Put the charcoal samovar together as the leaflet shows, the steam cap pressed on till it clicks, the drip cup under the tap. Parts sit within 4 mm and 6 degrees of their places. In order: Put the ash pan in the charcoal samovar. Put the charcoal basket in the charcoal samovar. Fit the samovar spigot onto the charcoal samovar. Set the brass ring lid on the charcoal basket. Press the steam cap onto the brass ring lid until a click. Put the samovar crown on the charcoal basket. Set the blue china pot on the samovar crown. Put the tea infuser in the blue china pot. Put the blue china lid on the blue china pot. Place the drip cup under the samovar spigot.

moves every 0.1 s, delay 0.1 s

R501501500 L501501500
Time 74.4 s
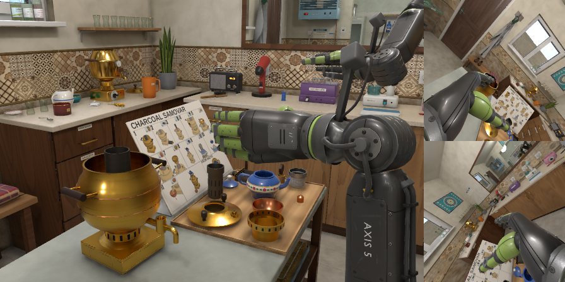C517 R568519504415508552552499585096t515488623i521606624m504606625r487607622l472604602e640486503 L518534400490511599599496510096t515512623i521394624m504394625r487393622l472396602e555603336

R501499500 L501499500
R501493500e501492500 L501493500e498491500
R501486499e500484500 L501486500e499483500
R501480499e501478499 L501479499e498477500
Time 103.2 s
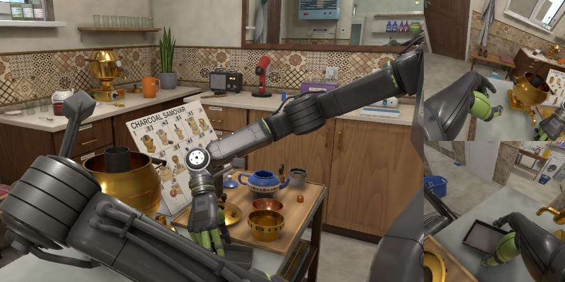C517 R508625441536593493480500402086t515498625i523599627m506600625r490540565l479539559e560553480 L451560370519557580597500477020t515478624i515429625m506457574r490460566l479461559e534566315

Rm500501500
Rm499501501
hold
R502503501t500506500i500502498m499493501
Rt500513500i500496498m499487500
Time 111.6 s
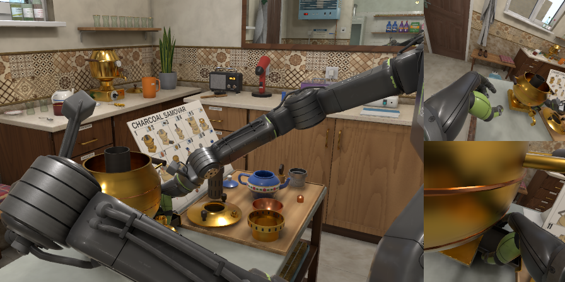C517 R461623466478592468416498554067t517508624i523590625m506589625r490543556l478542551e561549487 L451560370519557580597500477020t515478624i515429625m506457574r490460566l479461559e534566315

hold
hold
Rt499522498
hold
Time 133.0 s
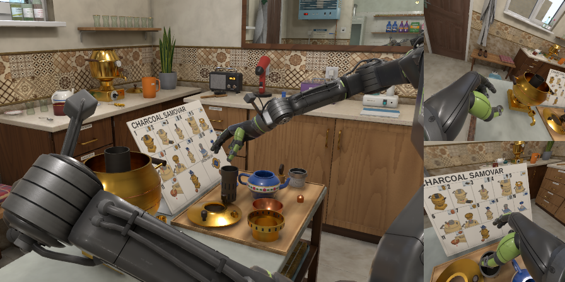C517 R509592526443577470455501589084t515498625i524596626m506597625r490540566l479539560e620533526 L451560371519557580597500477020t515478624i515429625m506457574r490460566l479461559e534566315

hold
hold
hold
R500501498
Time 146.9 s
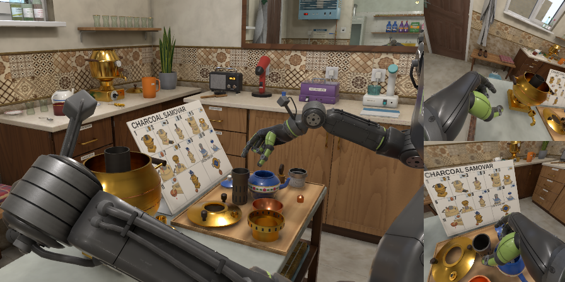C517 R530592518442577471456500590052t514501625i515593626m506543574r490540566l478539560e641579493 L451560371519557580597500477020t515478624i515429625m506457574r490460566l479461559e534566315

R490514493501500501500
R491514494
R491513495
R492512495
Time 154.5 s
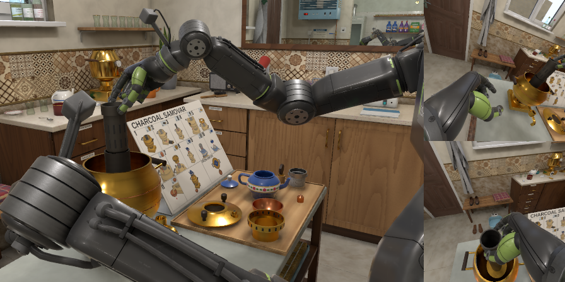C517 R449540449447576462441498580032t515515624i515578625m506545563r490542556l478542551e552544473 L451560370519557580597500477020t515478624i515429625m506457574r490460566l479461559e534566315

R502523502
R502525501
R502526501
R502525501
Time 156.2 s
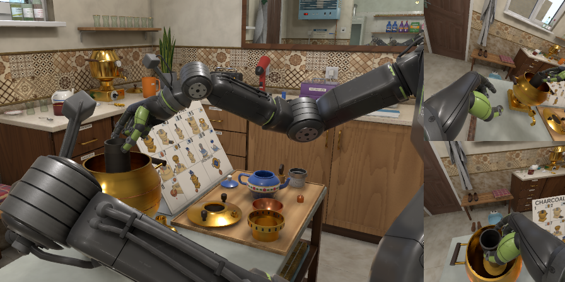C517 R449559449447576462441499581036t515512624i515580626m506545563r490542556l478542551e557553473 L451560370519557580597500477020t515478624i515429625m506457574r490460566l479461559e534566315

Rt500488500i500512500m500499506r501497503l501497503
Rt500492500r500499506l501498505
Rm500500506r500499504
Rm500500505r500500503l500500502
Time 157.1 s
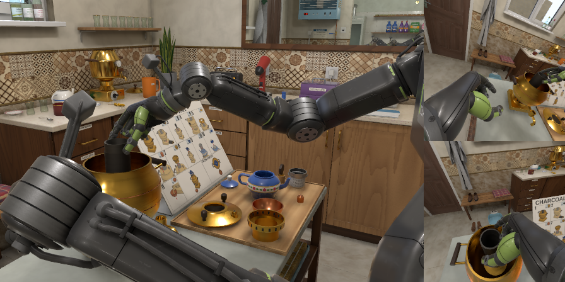C517 R449559449447576462441499580052t515501624i515592626m506543574r490540564l478539557e557553473 L451560370519557580597500477020t515478624i515429625m506457574r490460566l479461559e534566315

R509489507r500500502l500500502
R510488508l500500501
R515494516502498500500
R523504529505494501500
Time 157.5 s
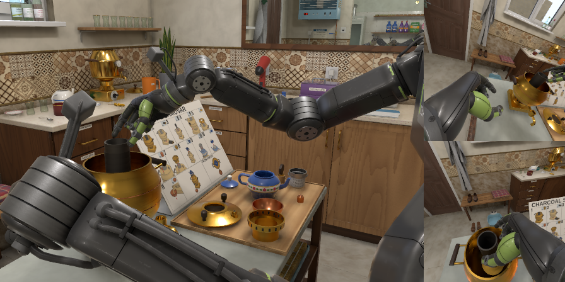C517 R451555451447576462441499581052t515501624i515592626m506543574r490540566l479539559e558553475 L451560370519557580597500477020t515478624i515429625m506457574r490460566l479461559e534566315

R530514540507492501500
R532517544507491501500e535512540
R532517544507491501500e538508540
R532518543507491501500
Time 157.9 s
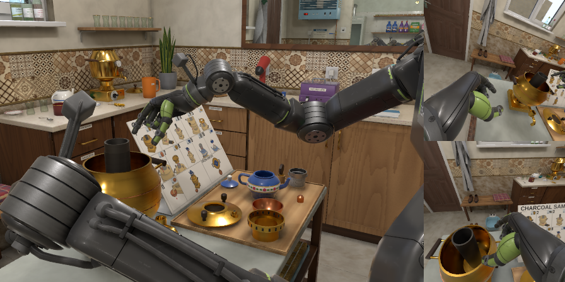C517 R462559466450579464433491574052t515501625i515592626m506543574r490540566l479539559e570559489 L451560370519557580597500477020t515478624i515429625m506457574r490460566l479461559e534566315

R532518543507491501500
R532518544507491502500
R533518543507491502500
R534518542508491501500e544490529
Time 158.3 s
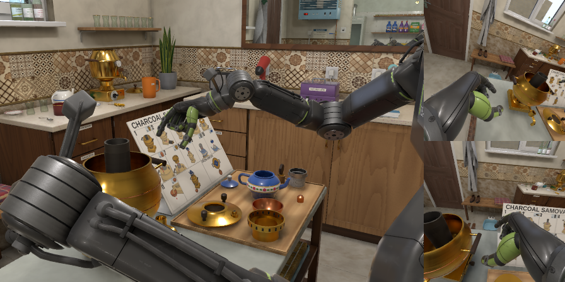C517 R476567485453582467424482563052t515501625i515592626m506543574r490540566l479539559e588561504 L451560370519557580597500477020t515478624i515429625m506457574r490460566l479461559e534566315

R534518541508491501500
R536518540507491501500
R535516536508489501500
R531513529510487502500
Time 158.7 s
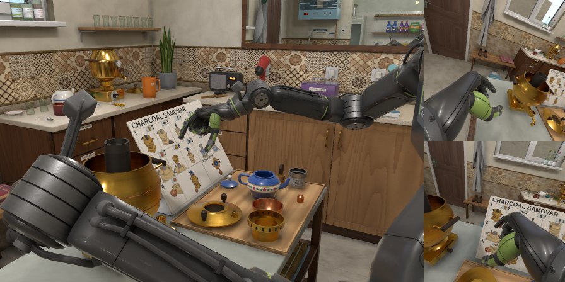C517 R492576505456585471416473547052t515501625i515592626m506543574r490540566l479539559e612554517 L451560371519557580597500477020t515478624i515429625m506457574r490460566l479461559e534566315

R527512524511486502500
R526512521512486502500
R526510520513485502500
R527510518513485502500
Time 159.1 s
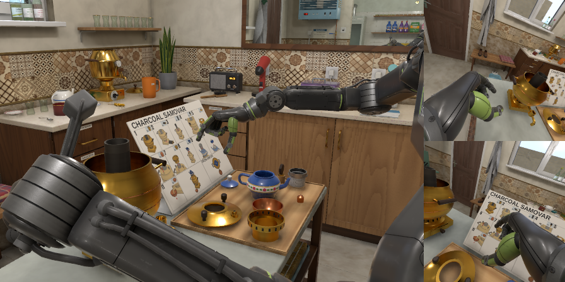C517 R503581515459588477410464524052t515501625i515592626m506543574r490540566l479539559e623545523 L451560371519557580597500477020t515478624i515429625m506457574r490460566l479461559e534566315

R527510518513485502500
R528511518512485501500
R528510517512485502500
R528510516512485502500
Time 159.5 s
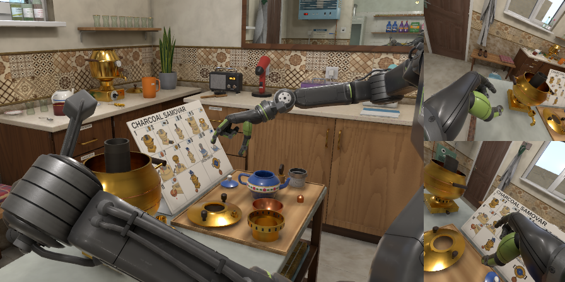C517 R515586524460590485409460498052t515501625i515592626m506543574r490540566l479539559e631541524 L451560371519557580597500477020t515478624i515429625m506457574r490460566l479461559e534566315

R529510516513484502500
R529510516513484502500
R529510516513485502500
R528511516512485502500
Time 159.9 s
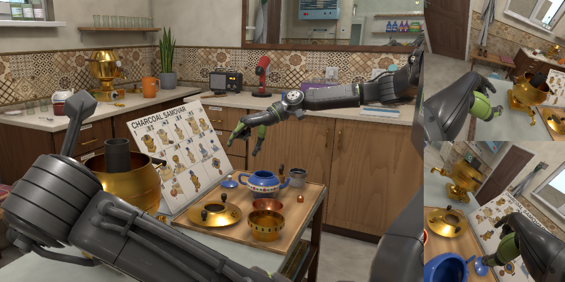C517 R527590532460591493414459470052t515501625i515592626m506543574r490540566l479539559e637542522 L451560371519557580597500477020t515478624i515429625m506457574r490460566l479461559e534566315

R529511516513485502500
R529511516513485502500e507497499
R529510517513485501500
R529510516512485501500
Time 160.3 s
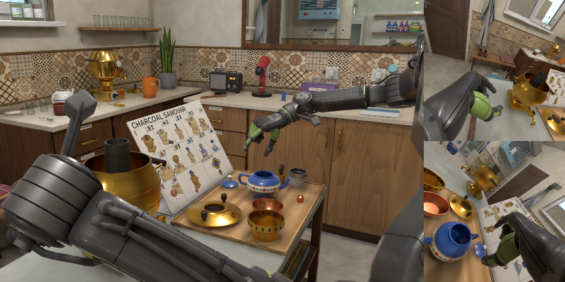C517 R539594540457590501424464445052t515501625i515592626m506543574r490540566l479539559e640542521 L451560371519557580597500477020t515478624i515429625m506457574r490460566l479461559e534566315

R529512516512485501500
R529511516513485502500
R530511516513485502500
R529510516513485501500
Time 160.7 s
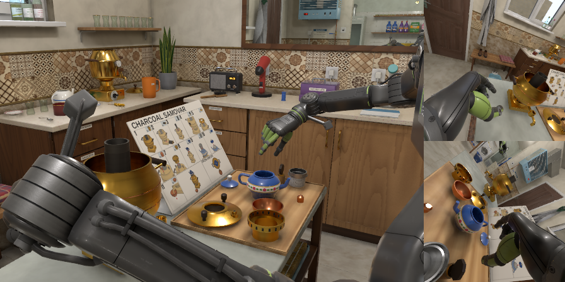C517 R549598547454588507438473426052t515501625i515592626m506543574r490540566l479539559e642543521 L451560371519557580597500477020t515478624i515429625m506457574r490460566l479461559e534566315

R525509514511488501500
R518507511508491501500
R511505506505494500500
hold
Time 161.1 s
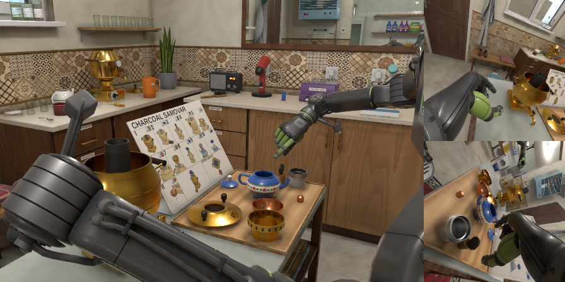C517 R560602554450586512454485412052t515501625i515592626m506543574r490540566l479539559e642544520 L451560371519557580597500477020t515478624i515429625m506457574r490460566l479461559e534566315

R502500499
hold
hold
R500500499
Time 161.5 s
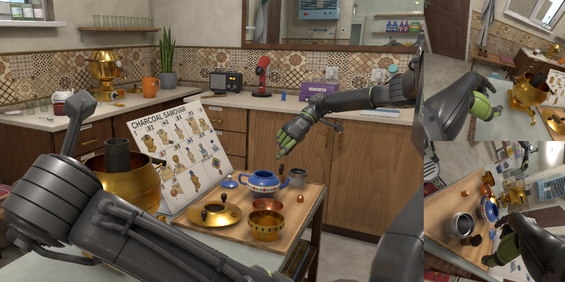C517 R561602554450586512455486412052t515501625i515592626m506543574r490540566l479539559e642543520 L451560371519557580597500477020t515478624i515429625m506457574r490460566l479461559e534566315

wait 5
R499500497
hold
hold
hold
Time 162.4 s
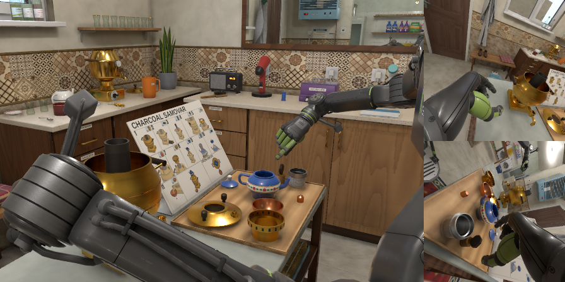C517 R560603554450586512455486412052t515501625i515592626m506543574r490540566l479539559e642543520 L451560371519557580597500477020t515478624i515429625m506457574r490460566l479461559e534566315

R501506500t500509500i500491500
R502513500t500512500i500489500
R502516500499499500500t500503500i500501500
R502516500t500505500i500495500m500500499r500500499
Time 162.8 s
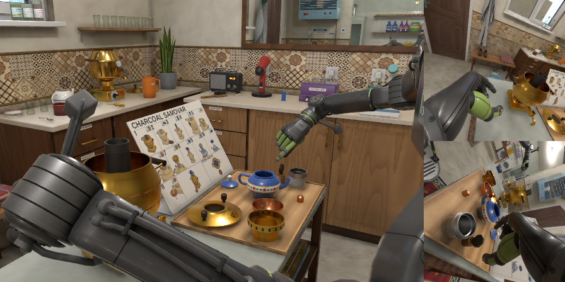C517 R561606554450586512455486412038t515510625i515583626m506543574r490540566l479539559e640546520 L451560371519557580597500477020t515478624i515429625m506457574r490460566l479461559e534566315

R501515499i500496500m500501500r499500500
R501515498t500503500i500497500r499500500
R501513499t500502500i500498500m500500501r500500501
R501512499t500510499i501490499m500500498r501500498l500500499
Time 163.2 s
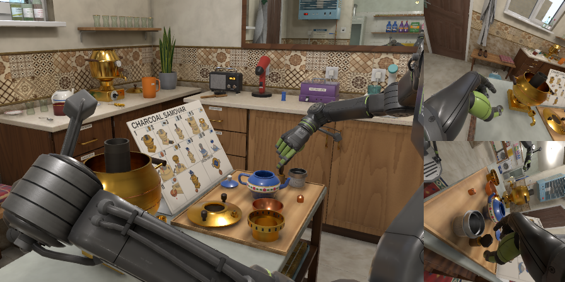C517 R561611554450586511456485412035t516513625i515581626m506544574r489540566l479539559e638549519 L451560371519557580597500477020t515478624i515429625m506457574r490460566l479461559e534566315

R501507499t500502500i500497500m500499500r501500500l501500500
Rt500498500i500502500
Rm500500501r500500501l500500501
hold
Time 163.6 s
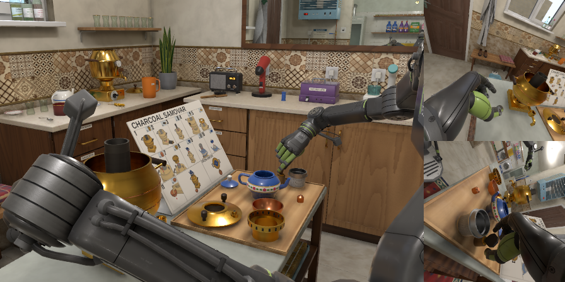C517 R561615554450586511456485412031t515515624i515579626m506543574r490540566l479539559e637551518 L451560371519557580597500477020t515478624i515429625m506457574r490460566l479461559e534566315

Rt500506500i500493500
Rt500513500i500488500
Rt500513500i500488500
Rt500510500i500494500
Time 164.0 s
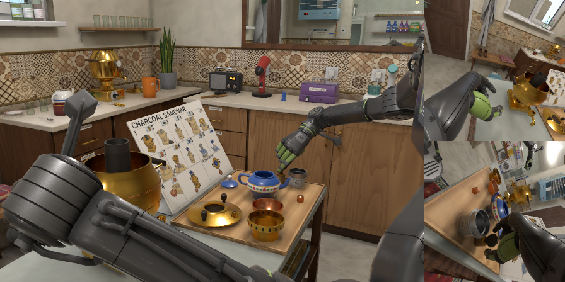C517 R561615554450586511456485412021t515522625i515571626m506544574r490540566l479539560e637551518 L451560371519557580597500477020t515478624i515429625m506457574r490460566l479461559e534566315

Rt500500499
Rt500504498i500492498m500500499r500500499l500500499
Rt500509497i501487496m500500497r500500497l501500497
Rt501513497i502487496m500500497
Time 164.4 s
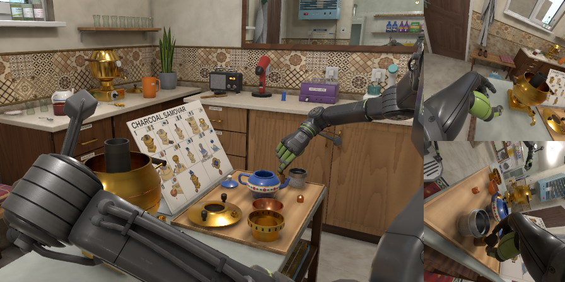C517 R561615554450586511456486412018t515523624i515569626m506544573r490540566l478539559e637551518 L451560371519557580597500477020t515478624i515429625m506457574r490460566l479461559e534566315

Rm500500497r500500497l501501497
Rt501514497m500500497r500500497l501500497
Rm500500497r500500497l500500498
Rm500500497r500500497l500500498
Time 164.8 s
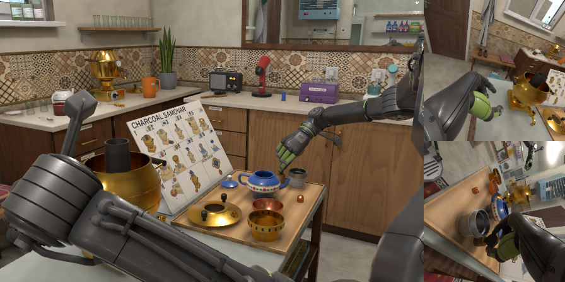C517 R561615554450586511456485412017t515523624i516567625m506544569r491540561l479539555e637551518 L451560371519557580597500477020t515478624i515429625m506457574r490460566l479461559e534566315

hold
R500498500m500500497r500501497l500501498e501494503
R500489500
R500478500m500500497l500501498
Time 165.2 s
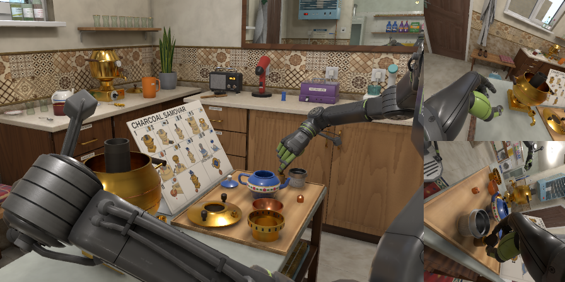C517 R561614554450586511456485412017t515524624i516568625m506544566r491540559l479540553e637551518 L451560371519557580597500477020t515478624i515429625m506457574r490460566l479461559e534566315

R501471499m500501498r499501499
R499467498
R494463491501500501500
R487461481500501501500m500501499r500501499l500501499
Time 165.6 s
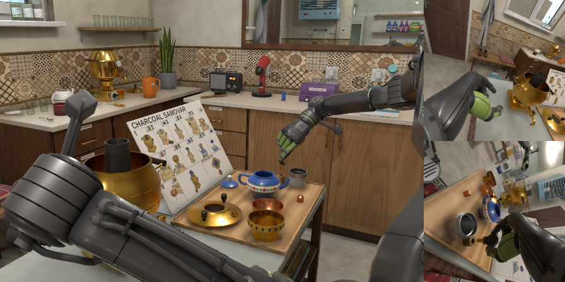C517 R560601554450586511455486412018t515524624i516568625m506545563r490541557l479541552e643541521 L451560371519557580597500477020t515478624i515429625m506457574r490460566l479461559e534566315

R479471469500501500500e511473505
R472483460500501500500e506480503
R469491456e499489503
R469494456500501501500e495495503
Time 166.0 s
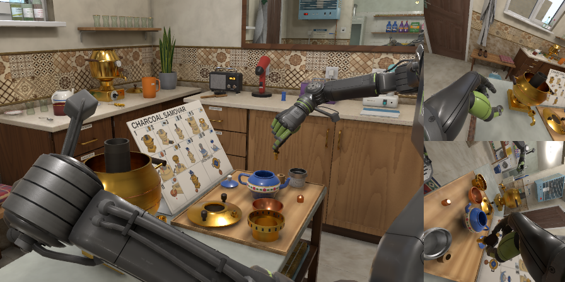C517 R553591542450586512454486412018t515524624i516568625m506546562r490542556l478542551e646533522 L451560371519557580597500477020t515478624i515429625m506457574r490460566l479461559e534566315

R469495456
R470494457500501501500
R469494457500502500500
R469495456
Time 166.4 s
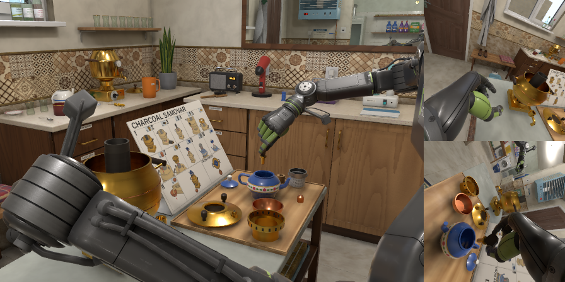C517 R539588523450586513453486413018t515524624i516568625m506546562r490542556l478542551e643533523 L451560371519557580597500477020t515478624i515429625m506457574r490460566l479461559e534566315

R469495456500501501500
R469495455500501501500
R469495455
R469495456499502500500
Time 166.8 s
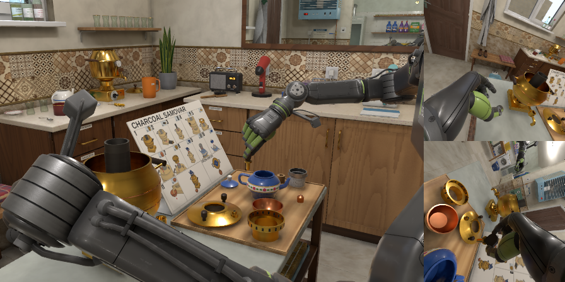C517 R524585502450586514451486414018t515524624i516568625m506546562r490542556l478542551e631545522 L451560371519557580597500477020t515478624i515429625m506457574r490460566l479461559e534566315

R469494456
R470494456
R470495456500501501500
R470495455500502501500
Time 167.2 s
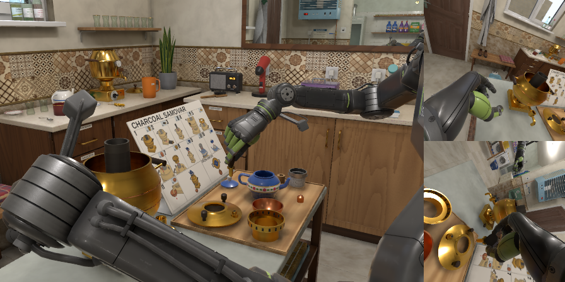C517 R511582483451586514450485415018t515524624i516568625m506546562r490542556l478542551e614555517 L451560371519557580597500477020t515478624i515429625m506457574r490460566l479461559e534566315

R470495455
R470495456500501500500t502514497r500501500
R470495457500501500500
R470495456500501500500
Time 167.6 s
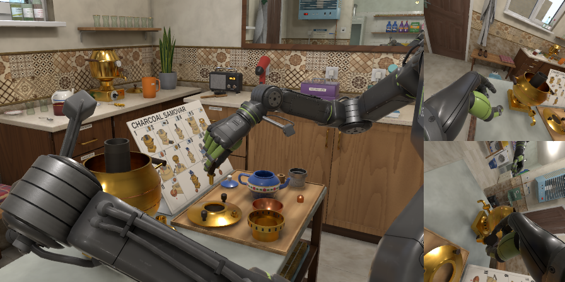C517 R497580464451586516448486416018t516524624i516568625m506546562r490543556l478542551e595561508 L451560371519557580597500477020t515478624i515429625m506457574r490460566l479461559e534566315

R471495456500501500500
R470495456
R470495457500501501500
R472496458500502501500
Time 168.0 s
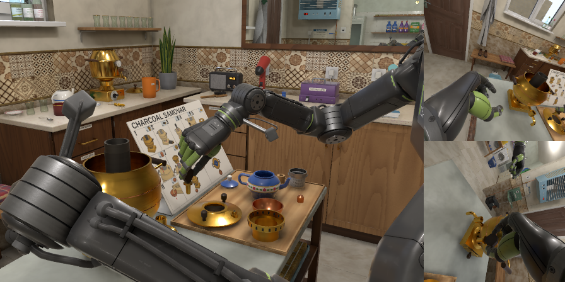C517 R486578447451586516447486416018t516524624i516568625m506546562r490543556l478542551e582563498 L451560370519557580597500477020t515478624i515429625m506457574r490460566l479461559e534566315

R476501463
R481505471
R490509485
R498510496
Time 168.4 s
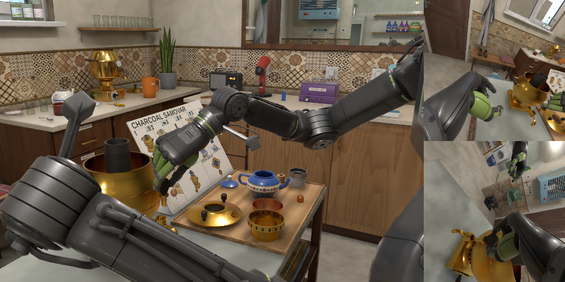C517 R475577431451586517446486417018t516524624i516568625m506546562r490543556l478542551e569563485 L451560370519557580597500477020t515478624i515429625m506457574r490460566l479461559e534566315

R502508501
hold
hold
hold
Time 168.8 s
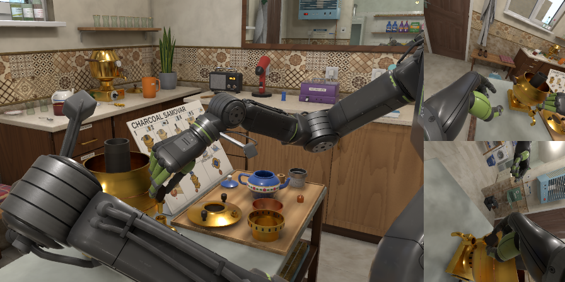C517 R474580430451585517446485417018t516524624i516568625m506546562r490543556l478542551e569564483 L451560370519557580597500477020t515478624i515429625m506457574r490460566l479461559e534566315

R501500501500501500500
R502500501
R502500500500500500500
hold
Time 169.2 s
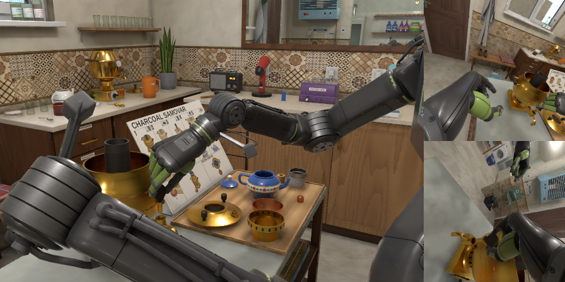C517 R474580430451585518445486418018t516524624i516568625m506546562r490543556l478542551e569564483 L451560370519557580597500477020t515478624i515429625m506457574r490460566l479461559e534566315

R501501501
R502505501502499500500
R502509500504499501500
R502510500503499501500
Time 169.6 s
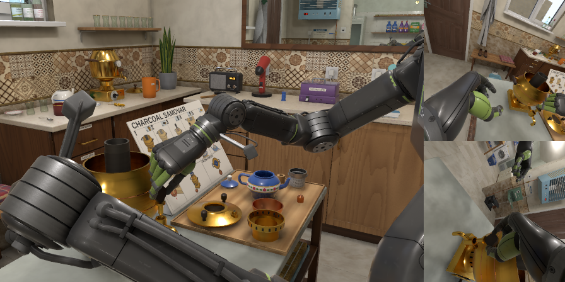C517 R474582430451585520446488417018t516524624i516568625m506546562r490543556l478542551e569564483 L451560370519557580597500477020t515478624i515429625m506457574r490460566l479461559e534566315

R502509500
R502509501
R502509501
R501508500
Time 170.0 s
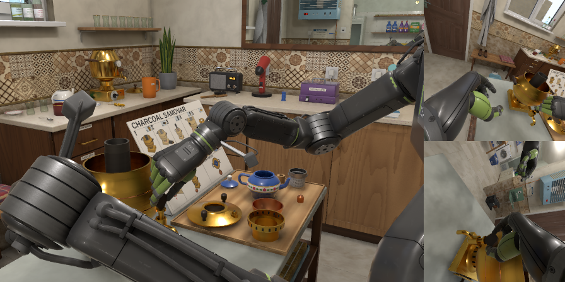C517 R474585430450584520447488416018t516524624i516568625m506546562r490543556l478542551e570565483 L451560370519557580597500477020t515478624i515429625m506457574r490460566l479461559e534566315

R501508500
R501509500
R501509501
R502505501
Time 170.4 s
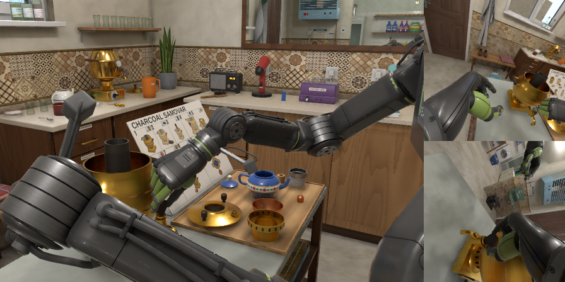C517 R474589430450584520447488416018t516524624i516568625m506546562r490543556l478542551e571566482 L451560370519557580597500477020t515478624i515429625m506457574r490460566l479461559e534566315

hold
hold
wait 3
Rt500510498i500491498
Rt500503500i500497500
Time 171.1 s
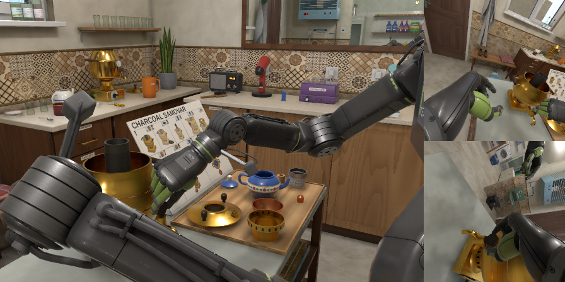C517 R474589430450584520447488416018t516524624i516568625m506546562r490543556l478542551e572567482 L451560370519557580597500477020t515478624i515429625m506457574r490460566l479461559e534566315

Rt500499500i500501500
Rt500497500i501503500
Rt501495500i501505500
Rt500489500i500511500m500499505r500499502l500498504
